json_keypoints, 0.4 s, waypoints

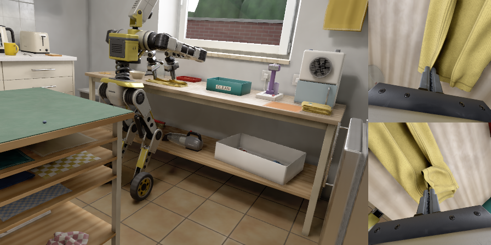R 408 -80 843, 34 -3 -94, 89 -31 33, 3. L 467 148 815, 34 0 -94, -94 -1 -34, 3. Base. Camera -1413 -1326 1121, 82 50 -28, 54 -84 8
{"right": {"points": [367.6, -76.2, 956.2, 397.5, -76.6, 839.4, 418.5, -83.8, 847.2]}, "left": {"points": [426.2, 147.1, 927.5, 455.9, 147.4, 810.7, 477.3, 147.7, 818.3]}, "base": [0.0, 0.0, 0.000]}

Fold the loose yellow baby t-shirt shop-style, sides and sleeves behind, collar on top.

{"right": {"points": [350.8, -73.9, 934.0, 384.1, -76.0, 818.0, 406.8, -85.0, 827.7]}, "left": {"points": [416.4, 147.5, 918.3, 450.2, 147.3, 802.5, 472.5, 147.6, 811.5]}, "base": [-0.2, 0.0, 0.000]}
